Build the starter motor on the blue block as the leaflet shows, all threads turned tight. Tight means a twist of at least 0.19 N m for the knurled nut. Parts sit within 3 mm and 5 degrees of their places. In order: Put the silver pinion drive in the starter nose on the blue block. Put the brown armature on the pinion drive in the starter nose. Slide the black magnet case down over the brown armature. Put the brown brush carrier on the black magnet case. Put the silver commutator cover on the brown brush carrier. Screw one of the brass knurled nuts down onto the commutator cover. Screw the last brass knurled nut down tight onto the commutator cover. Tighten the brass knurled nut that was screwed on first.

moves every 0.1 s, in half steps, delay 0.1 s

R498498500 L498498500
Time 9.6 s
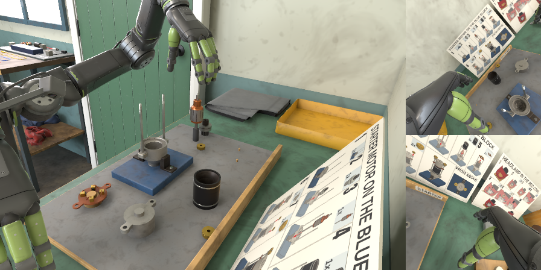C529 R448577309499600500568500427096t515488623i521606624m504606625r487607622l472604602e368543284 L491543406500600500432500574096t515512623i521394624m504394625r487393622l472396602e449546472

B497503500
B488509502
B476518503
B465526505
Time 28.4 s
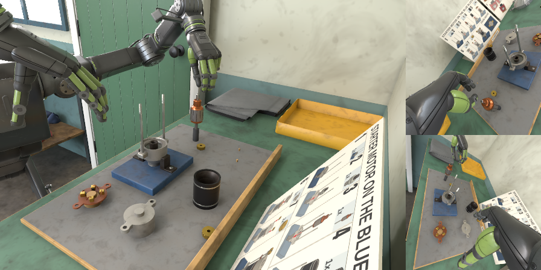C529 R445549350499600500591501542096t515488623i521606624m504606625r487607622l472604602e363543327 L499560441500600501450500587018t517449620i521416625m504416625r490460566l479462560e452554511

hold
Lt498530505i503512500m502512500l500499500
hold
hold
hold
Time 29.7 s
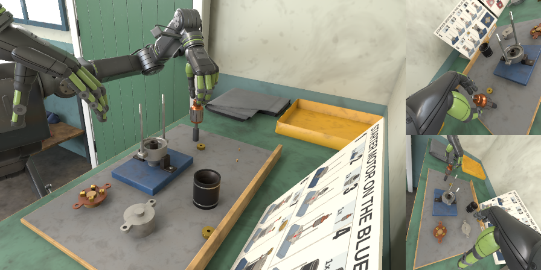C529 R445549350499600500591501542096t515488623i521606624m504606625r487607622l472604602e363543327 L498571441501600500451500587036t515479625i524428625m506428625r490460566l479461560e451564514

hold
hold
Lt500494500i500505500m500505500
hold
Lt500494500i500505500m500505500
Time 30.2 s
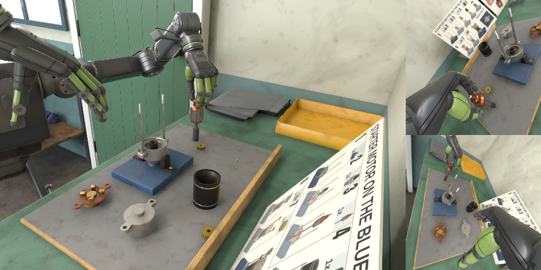C529 R445549350499600500591501542096t515488623i521606624m504606625r487607622l472604602e363543327 L498572441501600500451500587033t515477625i524429625m506429625r490460566l479461560e451565514

Lt500495500i500505500m500505500
Lt500495500i500505500m500505500
Lt500495500i500505500m500505500
Lt500497500i500505500m500501500
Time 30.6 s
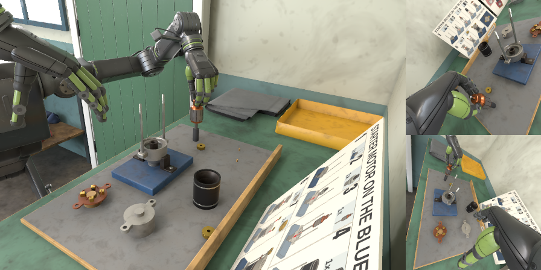C529 R445549350499600500591501542096t515488623i521606624m504606625r487607622l472604602e363543327 L498572441501600500451500587019t515470625i524436625m506436625r490460566l479461560e451565514

L498498500t500500499i500505500
Lt501488497i499504499m500506498r500500499l500500499
Lt502478493i498508497m500511496r500500497l500500497
Lt502477493
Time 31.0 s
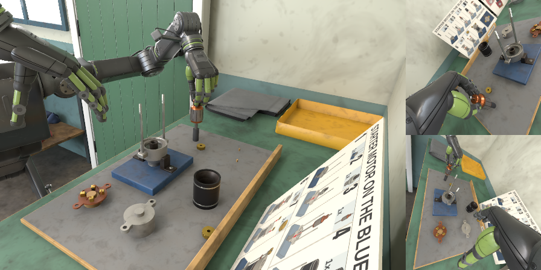C529 R445549350499600500591501542096t515488623i521606624m504606625r487607622l472604602e363543327 L498572441501600500451500587017t515470625i524439626m506437626r490460566l479461560e451565514

Li498510496m499511495r500500497l501500497
Lr500500497l501499497
Lr500500497
Li498509497r500500497l500500498
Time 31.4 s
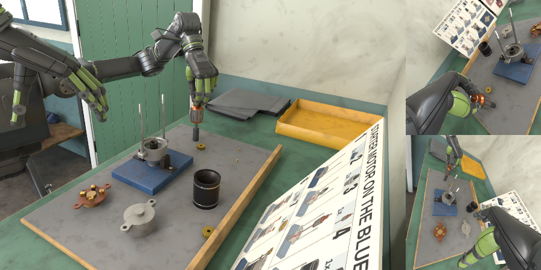C529 R445549350499600500591501542096t515488623i521606624m504606625r487607622l472604602e363543327 L498572441501600500451500587014t515467625i524439625m506437625r491460562l479461556e451565514

Lr500500497l500500498
hold
L498488501r499499498l500499498
L498472500
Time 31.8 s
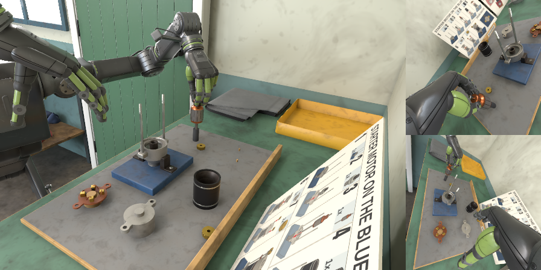C529 R445549350499600500591501542096t515488623i521606624m504606625r487607622l472604602e363543327 L498572441501600500451500587014t515467625i524439625m506437625r491460558l479460553e451565514

L491448494t502478492i498510497m500512496
L482430488t502475490i498511496m500513494r500499499l500499499
L464428471499502498500t502473488i498513495m500515493e503452486
L441444447t502472488i498514495r500498499l500499499e504456484
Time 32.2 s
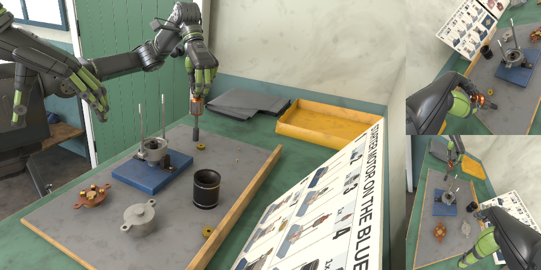C529 R445549350499600500591501542096t515488623i521606624m504606625r487607622l472604602e363543327 L497564440500600500451500587014t515467625i524439625m506437626r490459557l478459552e452558512

L424462430500504500500e505456481
L421466427e501450480
L420468429500504502500
L420466429500504502500
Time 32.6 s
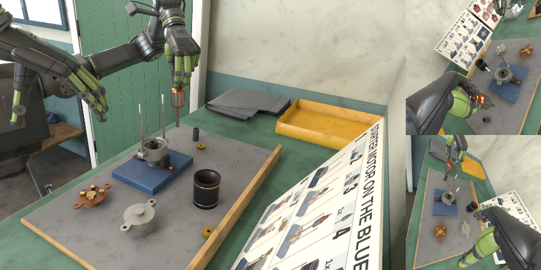C529 R445549350499600500591501542096t515488623i521606624m504606625r487607622l472604602e363543327 L483554427501600500453501588013t515467624i524439625m506437626r490458556l478458551e452547508

L424466424500504500500
L431466420498504500500
L465472422498506500500
L517480428
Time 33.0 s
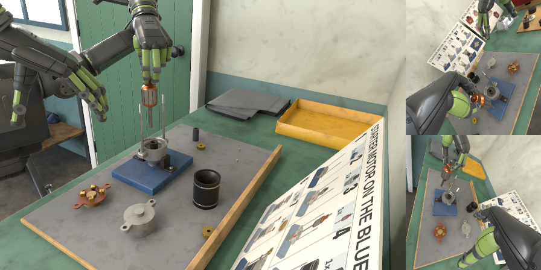C529 R445549350499600500591501542096t515488623i521606624m504606625r487607622l472604602e363543327 L467548410501600500456500590013t515467624i524439625m506437626r490458556l478458551e451532500

L544496447500504502500
L536512472
L516514492
L502504500
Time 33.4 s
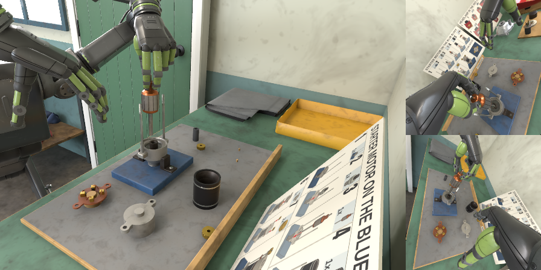C529 R445550350499600500591501542096t515488623i521606624m504606625r487607622l472604602e363543327 L472548398500600500459500591013t515467624i524439625m506437626r490458556l478458551e452526491

L496496501499500498500
hold
hold
L496496501499500498500
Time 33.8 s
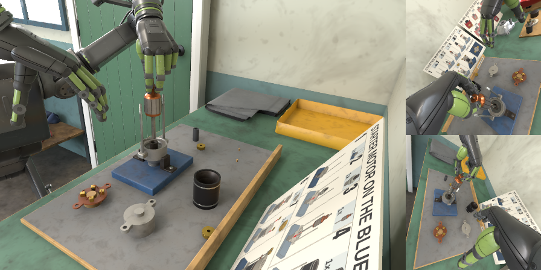C529 R444549350499600500591501542096t515488623i521606624m504606625r487607622l472604602e363543327 L473549398501600500459501591013t515467624i524439625m506437626r490458556l478458551e453526491

L493498502497500497500
L493506502
L496514501
L496520499
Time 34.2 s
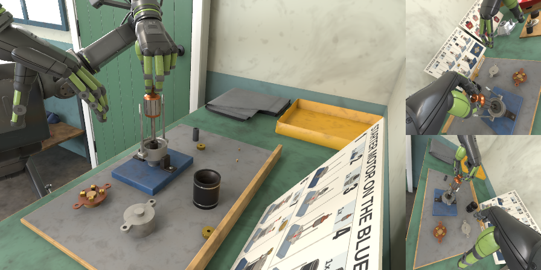C529 R445549350499600500591501542096t515488623i521606624m504606625r487607622l472604602e363543327 L473550398502600498459503591013t515467624i524439625m506437626r490458556l478458551e453528492

L496522499e509516504
L496522499
L496522501
L496522501
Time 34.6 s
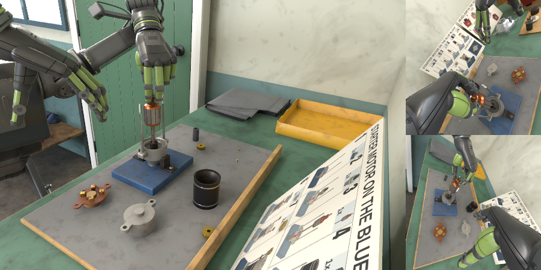C529 R445549350499600500591501542096t515488623i521606624m504606625r487607622l472604602e363543327 L473556398502600498459503591013t515467624i524439625m506437626r490458556l478458551e454530493

L496522501
L498522501
L498522501
L496520499
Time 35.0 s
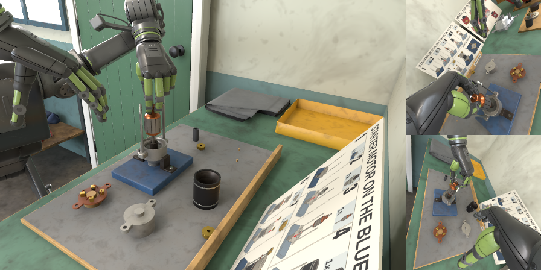C529 R445549350499600500591501542096t515488623i521606624m504606625r487607622l472604602e363543327 L473562398502600498459502591013t515467624i524439625m506437626r490458556l478458551e455533495

L496516499
L496508501
hold
hold
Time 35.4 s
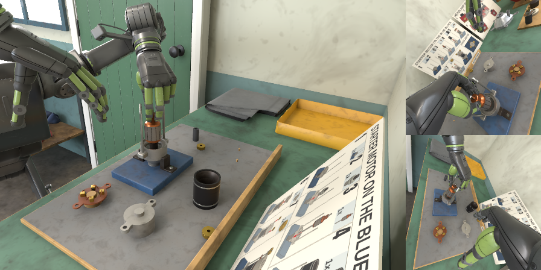C529 R445549350499600500591501542096t515488623i521606624m504606625r487607622l472604602e363543327 L473566398502600498459502591013t515467624i524439625m506437626r490458556l478458551e455535495

L496498499t501479493i498510497m500512495
Lt500493498i499503499m500504498
L498496500t500501500i500499500m500499500
Lt500503500i500497500m500497500
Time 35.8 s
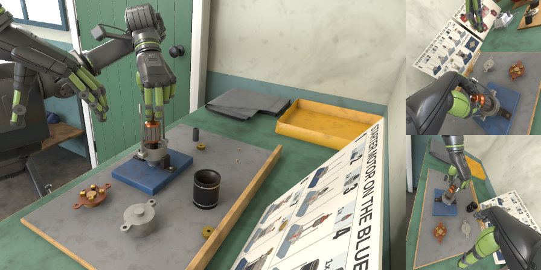C529 R445549350499600500591501542096t515488623i521606624m504606625r487607622l472604602e363543327 L472566398502600498459503591014t515468625i524439625m507437626r490458556l478458551e455535495

Lt500504500i500495500m500495500
Lt500509499i500490499m500491499r500500503l501502502
Lt500507500i499493500m500495500r500501504l500501503
Lt500504500m500498500r500500505l501502506
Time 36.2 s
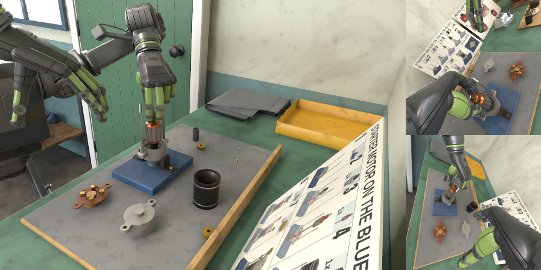C529 R445549350499600500591501542096t515488623i521606624m504606625r487607622l472604602e363543327 L473566398502600498459503591026t515473625i525433625m506431626r490458557l478459551e455534495

L498496501m500501500r500500504
L498484501i500501500r500500503l500500502
L498468501r500500502l500500502
L501450513r500500502
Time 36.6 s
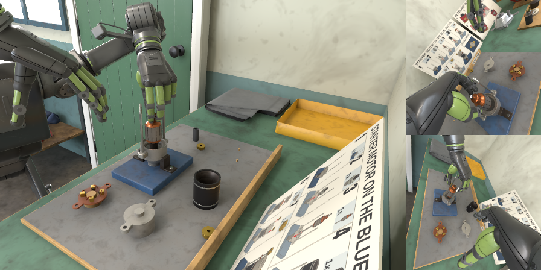C529 R445549350499600500591501542096t515488623i521606624m504606625r487607622l472604602e363543327 L473565398502600498459503591033t515477625i524429625m506429625r490458563l479461557e455534495

L510436527
L521436548r500501501l500500501
L529440567502500500500r500501501l500500501
L531448575
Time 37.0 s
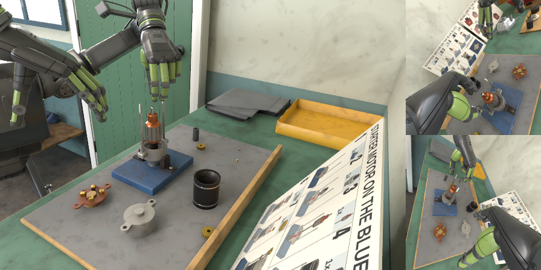C529 R444549350499600500591501542096t515488623i521606624m504606625r487607622l472604602e363543327 L475553404502600498459503591032t515477625i524430625m506429625r490458564l478461559e453533497

L533454578r500501501
L533468578502500500500e499528522
L530482573
L523492557
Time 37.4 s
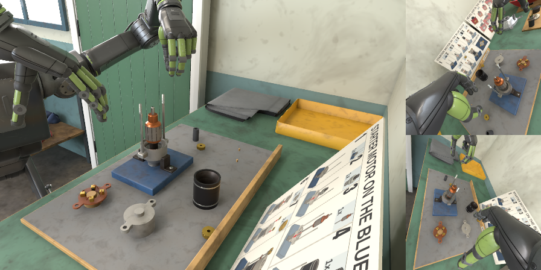C529 R445549350499600500591501542096t515488623i521606624m504606625r487607622l472604602e363543327 L483544421501600498459502591032t515477625i524430625m506429625r490460566l478461559e452537503

L514496536502500500500
L504498517
hold
hold
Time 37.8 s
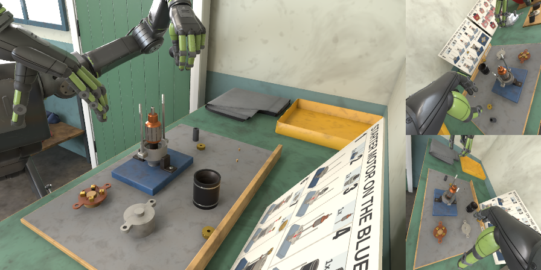C529 R445549350499600500591501542096t515488623i521606624m504606625r487607622l472604602e363543327 L487543431500600499459501591032t515477625i524430625m506429625r490460566l478461559e452541506

hold
B500501501
B501505508
B503513520
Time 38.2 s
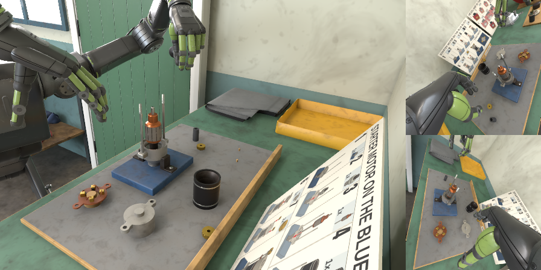C529 R445549350499600500591501542096t515488623i521606624m504606625r487607622l472604602e363543327 L487543431501600500459501591032t515477625i524430625m506429625r490460566l478461559e452541506

B505524535
B507533548
B508540558
B509546566
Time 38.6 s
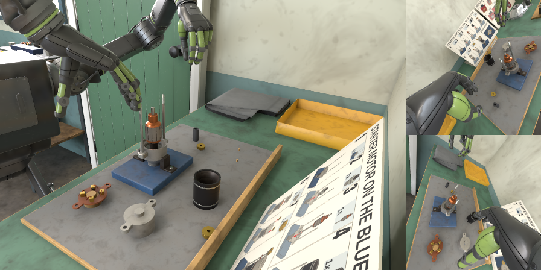C529 R459549365499600501586500550096t515488623i521606624m504606625r487607622l472604602e381543335 L494543449501600500450501587032t515477625i524430625m506429625r490460566l478461559e452541521

B509548570
B509549571
B509548570
B508545566
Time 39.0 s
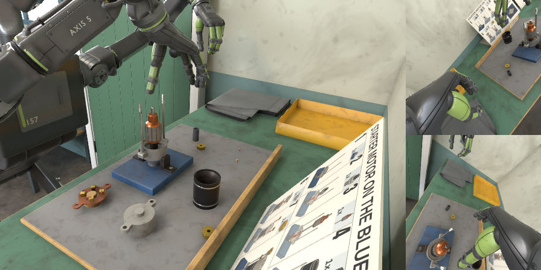C529 R488550404499600500574501567096t515488623i521606624m504606625r487607622l472604602e417543357 L504543493501600500433501574032t515477625i524430625m506429625r490460566l478461559e447541554

B507540559
B506533548
B505524537
B503514522
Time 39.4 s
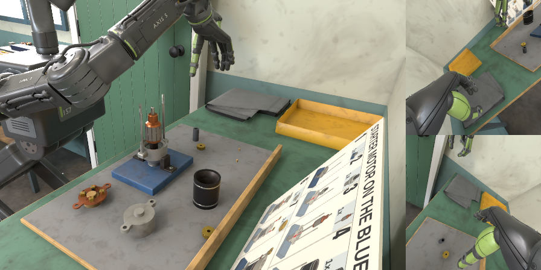C529 R505549441499600500561501580096t515488623i521606624m504606625r487607622l472604602e443543381 L505543531501600499421501561032t515477625i524430625m506429625r490460566l478461559e438541581

B502506509
hold
hold
hold
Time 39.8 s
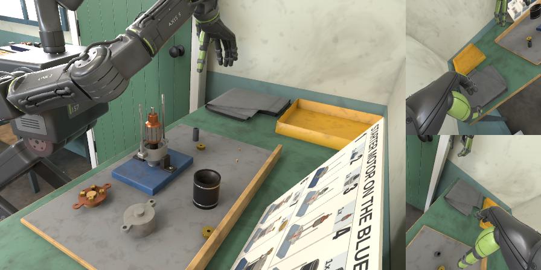C529 R508549448499600500557501582096t515488623i521606624m504606625r487607622l472604602e449543387 L504543539501600500418501558032t515477625i524430625m506429625r490460566l478461559e435540586

hold
hold
hold
hold
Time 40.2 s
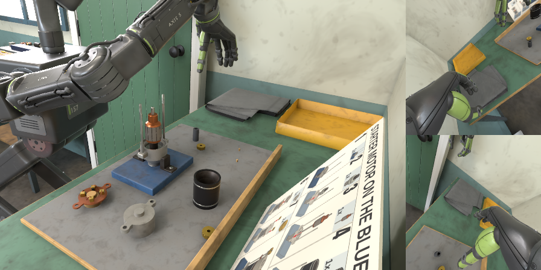C529 R508549449499600500557501582096t515488623i521606624m504606625r487607622l472604602e449543387 L504543539501600500418501558032t515477625i524430625m506429625r490460566l478461559e435541586

R497498497
hold
Ri501500500r500489501l500498501
Ri502500500m501500500r500458494l502476507
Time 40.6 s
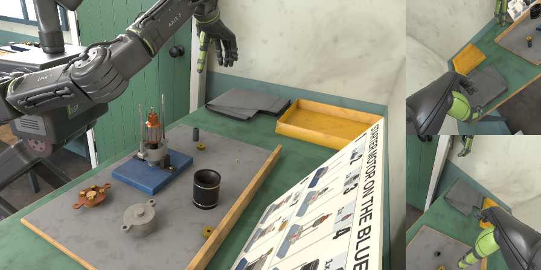C529 R508549448499600500557501582096t515488623i521606624m504606625r487607622l472604602e449543387 L504543539501600500418501558032t515477625i524430625m506429625r490460566l478461559e435541586

Ri502500500m502500500r502437467l506446496 L498498500
Rm502500500r503450448l507440468
Rl505462455
Rl501489465
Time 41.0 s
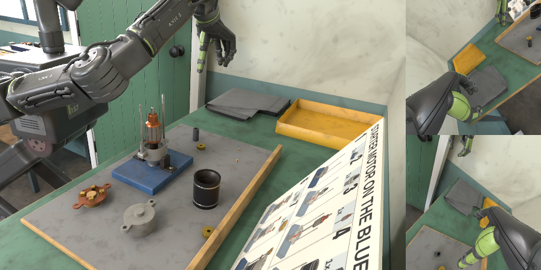C529 R508549449499600500557501582096t515488623i523606624m506606625r489543590l477549597e449543387 L504543539501600500418501558032t515477625i524430625m506429625r490460566l478461559e435541586

Rl500500486
Rt500501500i500499500m500499500r500501495l500501494
R497502489500502500500t500512501i500485501m500488500 L500498490500502500500
R496508472500506500500 L504500476500504500500
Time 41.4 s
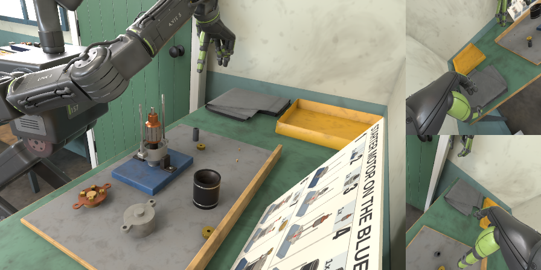C529 R508549448499600500557501582096t515488623i523605624m506606625r490539569l478538562e449543387 L504543539501600500418501558032t515477625i524430625m506429625r490460566l478461559e435541586

R496516448500510500500t500513501i501489500m500488500 L513502454500508500500
R495526425500516500500t500505500m500495500 L520504433500512500500
R495532410500520500500t500504500m500495500 L526504418500514500500
R495534402500522500500t500507500i500496500r500500499l500501499 L530504410500516500500
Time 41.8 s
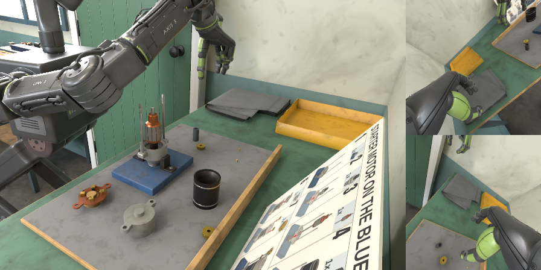C529 R507553438499600500564501577073t515502624i524590625m506592625r490540566l479539560e447547378 L507544530500600500422500563032t515477625i524430625m506429625r490460566l478461559e438536583

R495534400500522498500t500501500i499500500e464528429 L531506407500518500500
R495536400500522498500i500501500e459526432 L531508407500518498500
R495536402500522500500l501500501 L530508409499516498500
R495536402500522500500t500499500r500500501 L530506409498516500500
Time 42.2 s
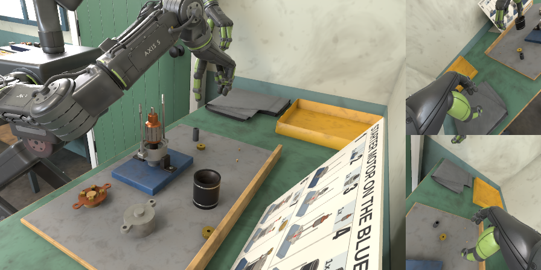C529 R507562417500600500576500565069t515505624i524589625m506589625r490540566l478539559e438554362 L514546510500600501431500572032t515477625i524430625m506429625r490460566l478461559e447528572

R495536400500522500500 L530506410500516500500
R493536400500522500500 L526506416500516500500
R493534400500522500500 L520502433499512498500
R493534400500522500500 L515502454499508498500
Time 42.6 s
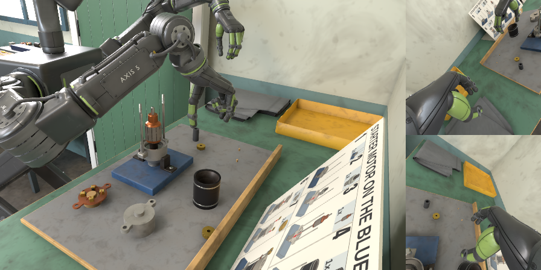C529 R506570395500600500586500552070t515504624i524589625m506589625r490540566l479539560e429560351 L521548490500600501440499580032t515477625i524430625m506429625r490460566l478461559e456523559

R494534404498520500500e457514467 L508500475
R496534413498520500500 L500498492500502500500e510504492
R497532434500516500500
R497532462500508500500 L499500504
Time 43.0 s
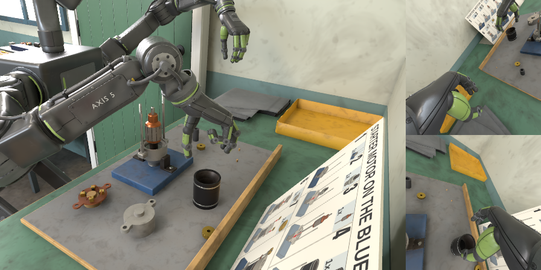C529 R505578374500600500593500537070t515504624i524589625m506589625r490540566l479539560e420564344 L524548483501600500444500583032t515477625i524430625m506429625r490460566l478461559e460522554

R499518487 L500498502
R499508498
hold
hold
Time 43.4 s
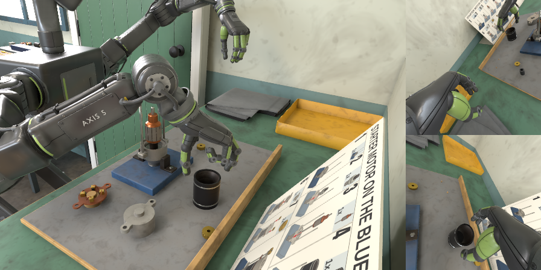C529 R505583369500600500594500534070t515504624i524589625m506589625r490540566l479539560e417567343 L524548483501600500444500583032t515477625i524430625m506429625r490460566l478461559e460523554

hold
hold
hold
R499496506 L497498503
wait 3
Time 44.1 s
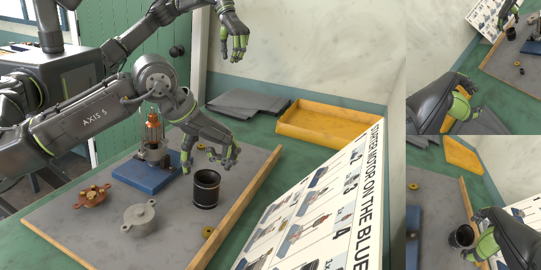C529 R505583369500600500594500534070t515504624i524589625m506589625r490540566l479539560e417567343 L524548484501600500444500583032t515477625i524430625m506429625r490460566l478461559e460523554

R498506501500502500500
R497516503
R499528504
R500532502498500501500
